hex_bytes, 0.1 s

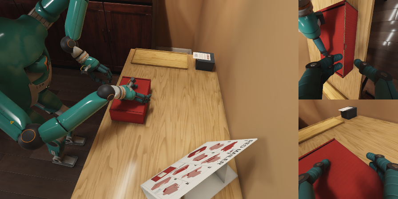R -23 630 636, 60 54 59, 67 7 -74, 88, tips 0 -52 146, 12 49 147, -12 57 146. L -207 591 673, 58 81 -9, -80 59 12, 25, tips 0 22 145, 12 -21 147, -12 -21 147. Base. Camera 1499, 2 73 68, 100 -3 0

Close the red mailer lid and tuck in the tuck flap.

8518097CB8317CB8464148007BA8008008438008008387FA71A78F7E78207C67FDC3B800800800800800800800800800800800800
